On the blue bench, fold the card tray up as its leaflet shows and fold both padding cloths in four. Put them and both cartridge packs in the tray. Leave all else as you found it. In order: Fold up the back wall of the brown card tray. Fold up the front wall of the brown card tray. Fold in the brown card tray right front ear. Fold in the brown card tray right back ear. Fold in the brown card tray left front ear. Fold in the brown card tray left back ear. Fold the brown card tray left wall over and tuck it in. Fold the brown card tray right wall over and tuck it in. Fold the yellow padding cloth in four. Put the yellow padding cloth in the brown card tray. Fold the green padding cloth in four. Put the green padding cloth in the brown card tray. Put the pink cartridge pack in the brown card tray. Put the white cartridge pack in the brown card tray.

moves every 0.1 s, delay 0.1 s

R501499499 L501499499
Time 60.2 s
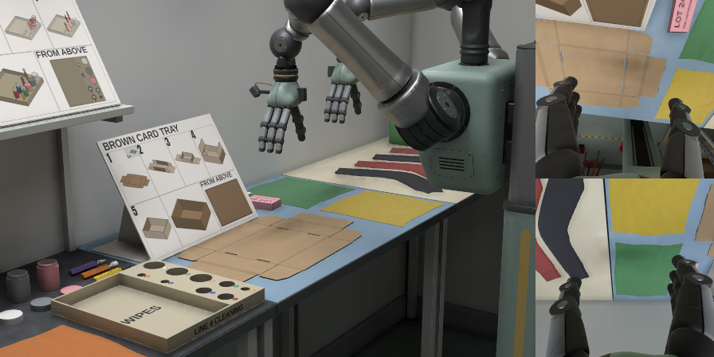C515 R555609838500600500448500415126t500425645i523574647m500574647r477574647e630526842 L510609749500600501553499585126t500576645i523426647m500426647r477426647e521521674

B499503500
B495511500
B489522500
B484533500
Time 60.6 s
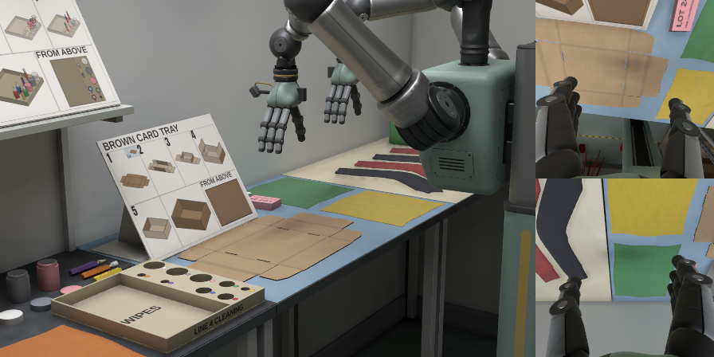C515 R555609836500600499448499415126t500425645i523574647m500574647r477574647e629526840 L510609747500600500553500585126t500576645i523426647m500426647r477426647e521521672

B480542500
B477548500
B474554501
B473557501
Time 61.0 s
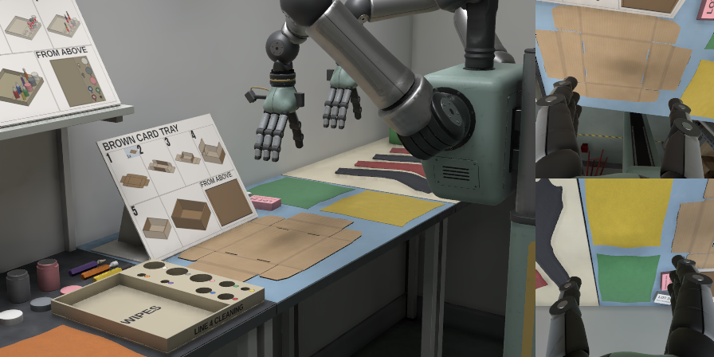C515 R552608813500600500448500415126t500425645i523574647m500574647r477574647e627525821 L508608724500600501553499585126t500576645i523426647m500426647r477426647e519521652

B473558500
B474555500
B475552500
B478547500
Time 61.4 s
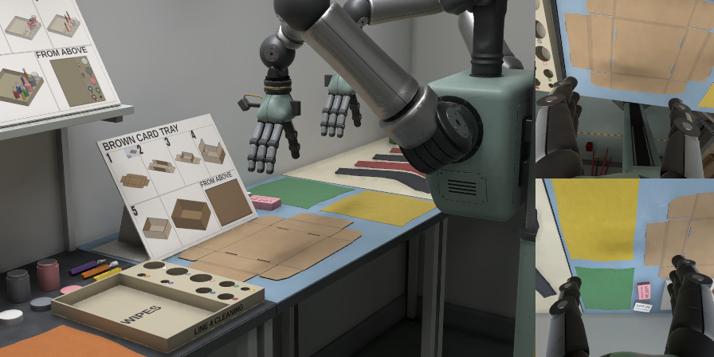C515 R549608785500600500448500415126t500425645i523574647m500574647r477574647e624526793 L504608696500600501553499585126t500576645i523426647m500426647r477426647e516521625

B481540500
B485530501
B490521501
B496509500
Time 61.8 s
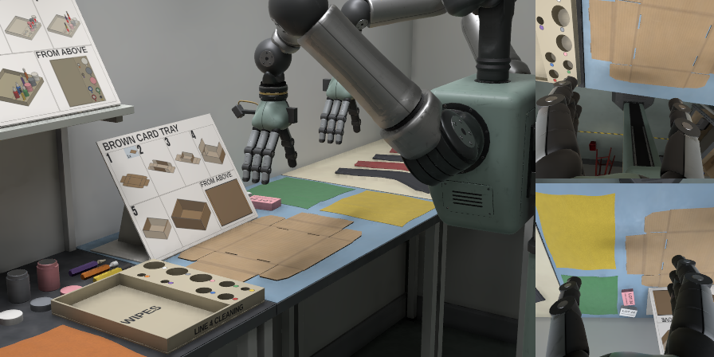C515 R547608767501600500448500415126t500425645i523574647m500574647r477574647e622526773 L502609678500600501552499585126t500576645i523426647m500426647r477426647e514521605

hold
hold
hold
L501499497
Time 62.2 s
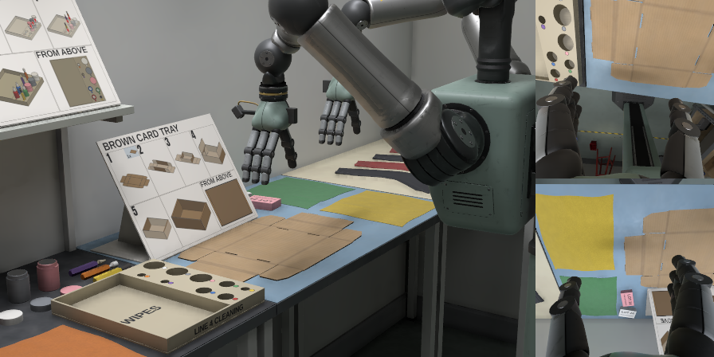C515 R547609768500600499448500415126t500425645i523574647m500574647r477574647e622526771 L502609678500600501553500585126t500576645i523426647m500426647r477426647e514521603

hold
hold
hold
hold
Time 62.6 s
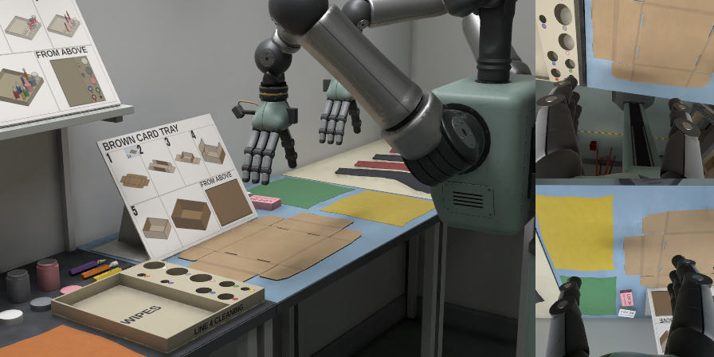C515 R547609766500600500448500415126t500425645i523574647m500574647r477574647e622526771 L502608677500600501552499585126t500576645i523426647m500426647r477426647e514521603

Li500499500r500499500
Li500494497r500494497
Li500484492r500484492
Li500480488r500480488
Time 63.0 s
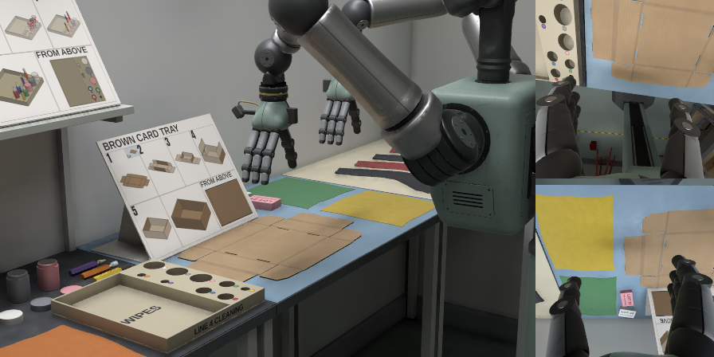C515 R547609767500600500448500415126t500425645i523574647m500574647r477574647e622526771 L502609678500600501552499585126t500576645i523423645m500426647r477423645e514521603

Li500482489r500482489
Li500487491r500487491
Li500492494r500492494
Li500494495r500494495
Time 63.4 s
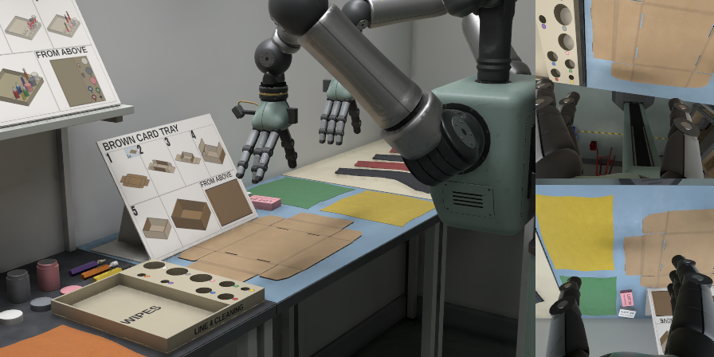C515 R547609767500600500448500415126t500425645i523574647m500574647r477574647e622526771 L502609678500600501552499585126t500576645i523402633m500426647r477402633e514521603

hold
R499501497t500502500i500498500m500498500r500498500 L500500500500499500500t500497500i500498498m500503500r500498498
R493506491t500503502i500498501m500498501r500498501 L497503504500494500500t500496501i500501500m500506502r500501500
R487511486t500500499i500500499m500500499r500500499 L495507507499490500500t500500499i500499500m500501500r500499500
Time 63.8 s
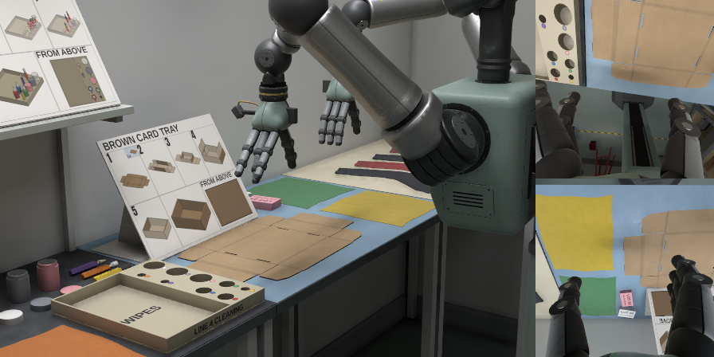C515 R546609766500600500448500415126t500426645i523572647m500572647r477572647e621526771 L502609678500600501551499586126t500574645i523398629m500428647r477398629e513521603

R484513485t500503500i500498500m500498500r500498500 L493508509499488500500t500498500m500502500
R484513486500501500500t500503499i500496499m500496499r500496499 L493508508499488500500t500496499m500503499
R485513485t500504500i500495500m500495500r500495500 L494508508499488500500t500495500
R486512484500501501500t500503500i500496500m500496500r500496500 L494508508499488500500t500496500m500503500
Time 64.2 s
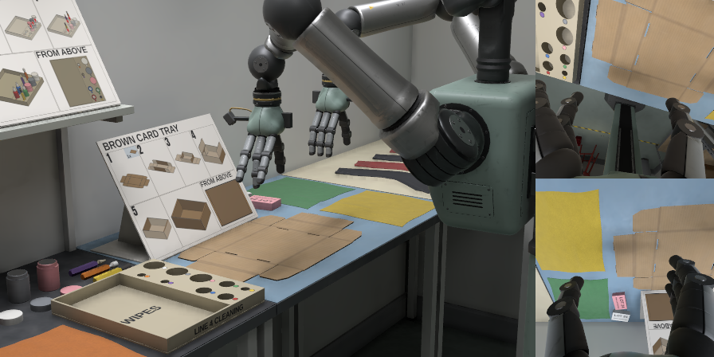C515 R539615760501600500447500415122t500429645i523569647m500569647r477569647e614527770 L499613682500600499535501594120t500570645i523397629m500432647r477397629e511523608

R486512484t500503500i500495500m500495500r500495500 L494507508499489500500t500496500m500504500
R485513484t500503500i500495500m500495500r500495500 L495507508499489500500m500504500
R485513485i500496500m500496500r500496500e479504493 L494508509499488500500t500497500m500504500
R485513485t500505500i500496500m500496500r500496500 L494508509499488500500t500497500m500504500
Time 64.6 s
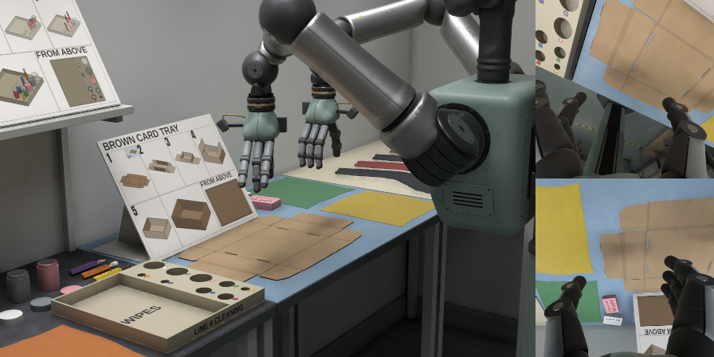C515 R533621753500600500447500415113t500433646i523563647m500563647r477563647e605530769 L496616686501600497518502598111t500566645i523397629m500437647r477397629e509526614

R485513485500501500500t500503500i500496500m500496500r500496500 L494508508499488500500t500497500m500504500
R485512485t500505499i500496500m500496500r500496500 L494508508499489500500t500495500m500504500
R486512485t500507499i500496500m500496500r500496500 L494507508499489500500t500495500m500504500
R485513484500500501500t500505499i500495500m500495500r500495500 L494507509499488500500t500496500m500504500
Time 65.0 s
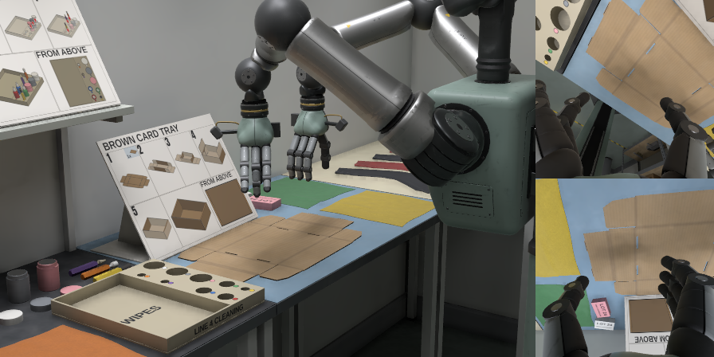C515 R526627747501600500446500416103t500437645i523558647m500558647r477558647e597532766 L493620690503600496500504600103t500562645i523397629m500441647r477397629e508529620

R485513485t500504500i500495500m500495500r500495500 L494507509499488500500t500494500m500504500
R485513485500501501500t500504500i500495500m500495500r500495500 L494508509499489500500t500492500m500504500
R486512485t500504500i500495500m500495500r500495500 L494508508499489500500t500492500m500504500
R486512485t500505500i500495500m500495500r500495500e480507487 L494508508499488500500t500492500m500504500
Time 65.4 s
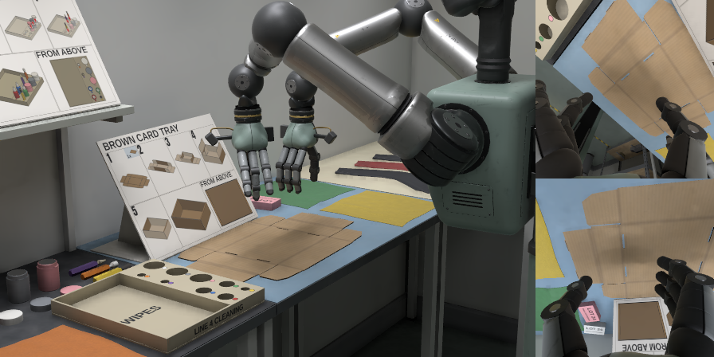C515 R519634740500600500445500416093t500443645i523553647m500553647r477553647e588536762 L490624694504600494482506598091t500555645i523397629m500446647r477397629e506533626

R486512486t500507500i500495500m500495500r500495500 L495507509499489500500t500494500m500504500
R487512487501501500500t500505500i500495500m500495500r500495500 L495508509499489500500t500494499m500506500
R490511489t500507500i500495500m500495500r500495500 L494507508499488500500t500494498
R492511490t500503500i500495500m500495500r500495500 L494508508499488500500t500493495m500506500
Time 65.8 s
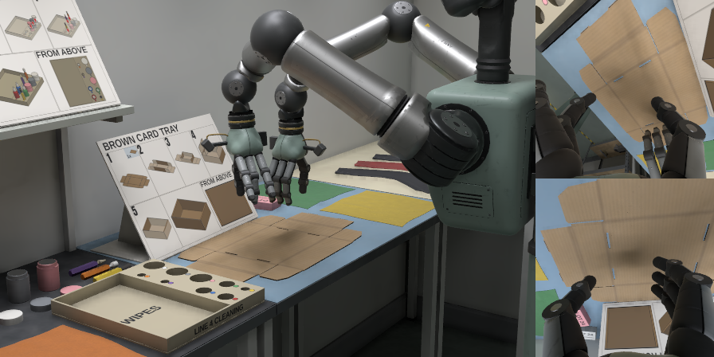C515 R512639734500600501444501417081t500448645i523547647m500547647r477547647e581539757 L487628698506600493465508593079t500548645i523397629m500451647r477397629e505537632

R493511492t500503500 L494507509499489500500t500495495m500505499
R494511494t500503500 L495507509499489500500t500495493m500505497
R495512495t500504500 L494507508499488501500t500496494m500505494
R497513496t500501500i500499500m500499500r500499500 L494508508498488500500t500496493m500505493
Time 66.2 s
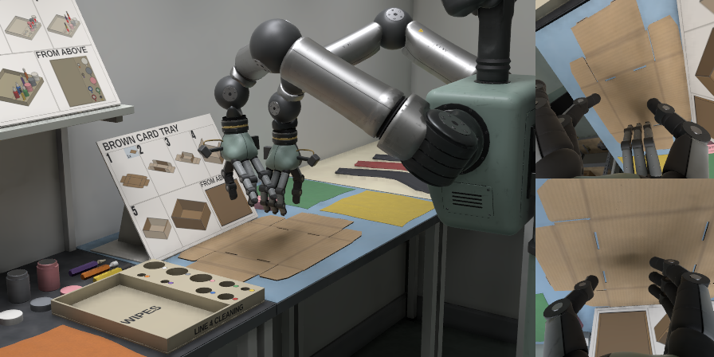C515 R509644731500600501444501417074t500452645i523543647m500543647r477543647e576543755 L484631702507599493448510585065t500541639i523397629m500458645r477397629e505541638

R498514497t500506500i500496500m500496500r500496500 L494508509499488500500m500504493e504508518
R499514498t500501500i500499500m500499500r500499500 L495508509499489500500t500498497m500504493e505507517
R501513499t500501500i500501500m500501500r500501500 L494507508499489500500t500499498m500504493
R501512499t500501500 L494508509499488500500t500497496m500505494
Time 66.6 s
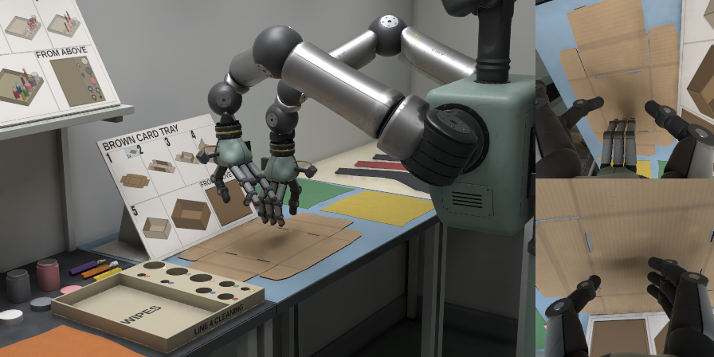C515 R508651730500600501444501417069t500455645i523541647m500541647r477541647e573547754 L481635706509599492434512574054t500537633i523397629m500464636r477397629e506544644

R501512499 L494508508499488500500t500499498m500505496
R501512500 L494507508499489500500t500497497m500505498
R501511500 L494508508499489500500m500504499
R501510500 L496507508499490501500t500497499m500505499
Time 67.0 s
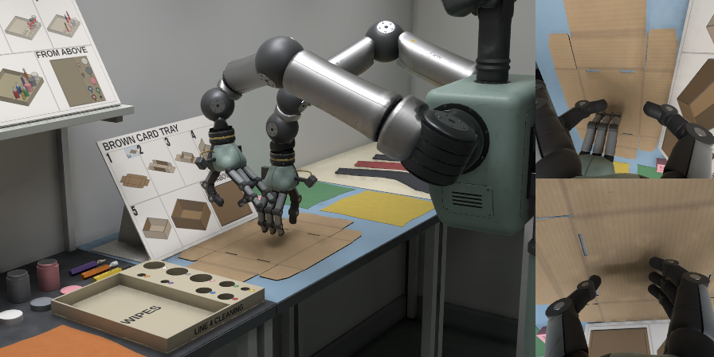C515 R508657730500600500444501417070t500456645i523543647m500543647r477543647e571550755 L477639710511599492422514561046t500534629i523397629m500470631r477397629e507550651

R501505500 L499503504500494501500t500497501m500503500
L500500500500498500500t500497501e503501505
L501499498t500496500
Lt500494499i500504503m500506498r500504503
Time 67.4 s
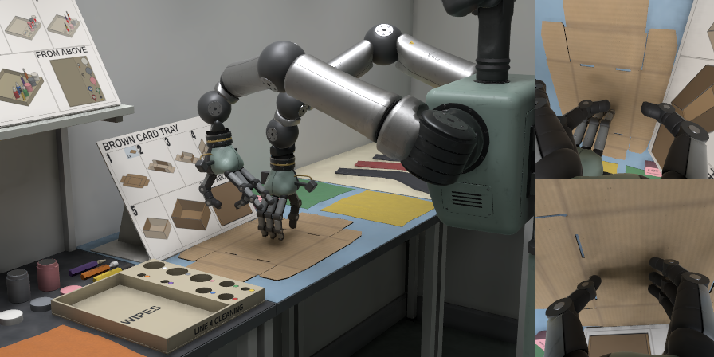C515 R508659730500600501444501417070t500456645i523543647m500543647r477543647e571552755 L476640712512599492418514555039t500531629i523397629m500474631r477397629e508553654

R501500499 Lt500499500i500502502m500501500r500502502
Lt500499500i500499500m500499500r500499500
hold
L502499498
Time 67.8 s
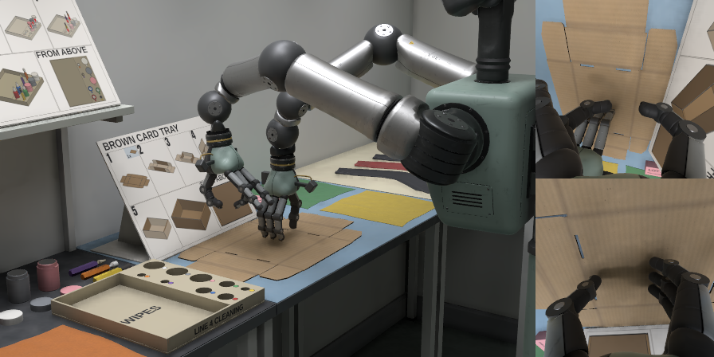C515 R508659730500600500444501417070t500456645i523543647m500543647r477543647e571552755 L476640712512599492418514555035t500528629i523397629m500475630r477397629e509552654

R502498499 L502499497
hold
R501499499
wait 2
R501501500
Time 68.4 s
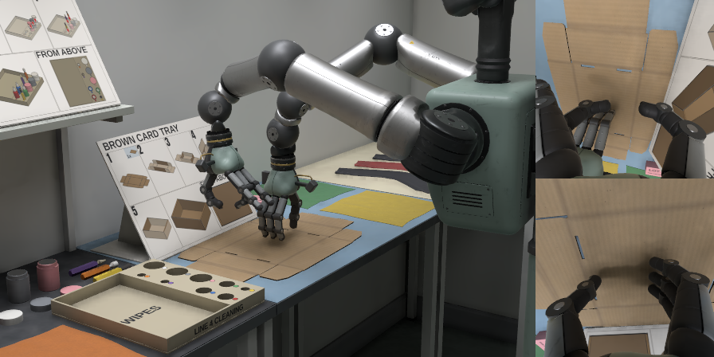C515 R508659730500600500444500417070t500456645i523543647m500543647r477543647e571552755 L476640712512599492418514555036t500528629i523399630m500474630r477399630e508552654

R501503500 L502499499
R501505499
R501505499 L501499499
R501503500
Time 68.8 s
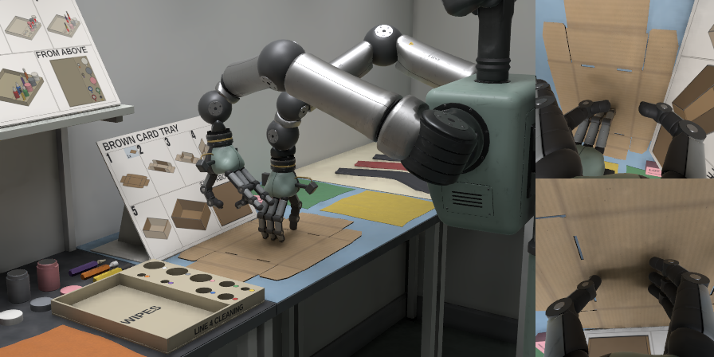C515 R508660730500600500444501417070t500456645i523543647m500543647r477543647e570553755 L476640712512599492418514555036t500528629i523399630m500474630r477399630e508552654

hold
hold
R500501499
R500502499e498501497
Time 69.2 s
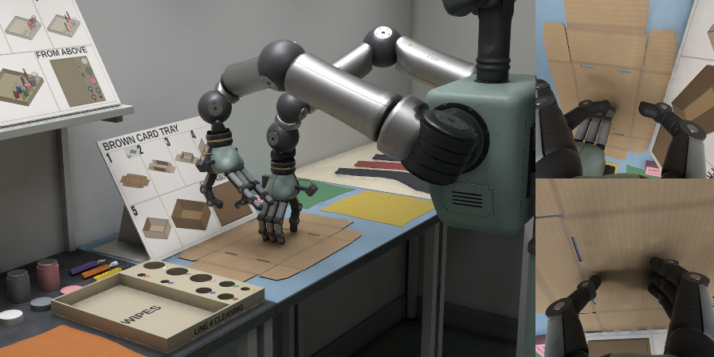C515 R508661730500600500444500417070t500456645i523543647m500543647r477543647e570553755 L476640712512599492418514555036t500528629i523399630m500474630r477399630e508552654

Re499500498
hold
hold
R501502500
R501503499
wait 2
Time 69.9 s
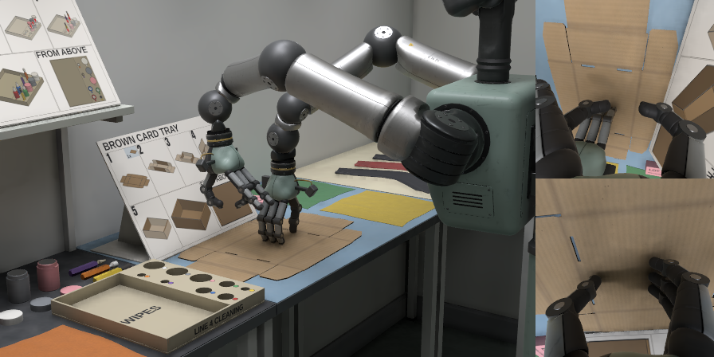C515 R508662730500600500444500417069t500456645i523542646m500542646r477543647e570553755 L476640712512599492418514555036t500528629i523399630m500474630r477399630e508552654

R501504500
hold
R501505500i500502501
Rm500502500
Rt500499500
hold
R502505499m500502501
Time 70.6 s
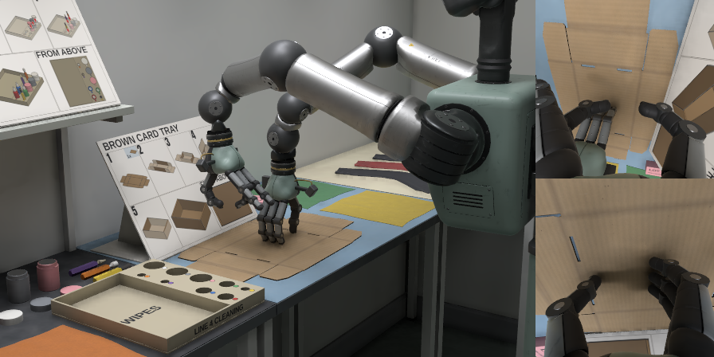C515 R508662730500600499445499417069t500456645i523542646m500543646r477543646e570553755 L476640712512599492418514555036t500528629i523399630m500474630r477399630e508552654

R504504498
R506504496
R508504494i500502501
R510504494
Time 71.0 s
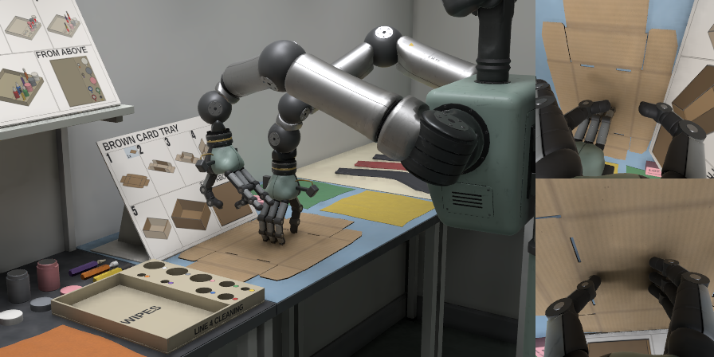C515 R509662729499600499444499417071t500455645i523543647m500544647r477543647e571553756 L476640712512599492418514555036t500528629i523399630m500474630r477399630e508552654

R510504494
R509504494m500499500
R509504495
R509503495
